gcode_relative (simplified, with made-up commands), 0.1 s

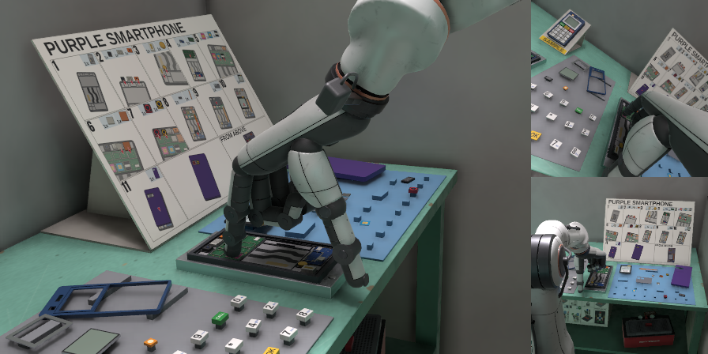R 581 75 797, -3 -1 -100, 99 -11 -3, 101, tips 22 -16 175, 20 150 176, 8 62 105, -14 57 94, -30 55 85. Base. Camera 281 654 1098, 47 -83 -30, -88 -47 -5

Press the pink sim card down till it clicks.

G91 G1 X0.0 Y0.0 Z0.0 A0.0 B0.0 C0.0 S99.7
